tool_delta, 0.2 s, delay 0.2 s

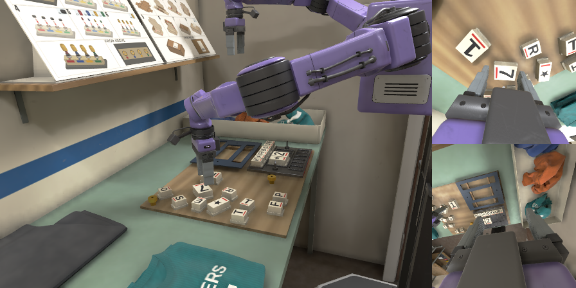R 78 52 1258, 0 100 0, 44 0 90, 94. L -52 382 809, 0 100 0, 28 0 -96, 64. Base. Camera 452, -2 33 94, 100 5 0

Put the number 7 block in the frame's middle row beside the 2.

R500500500 L486505507500500488500 B500500500
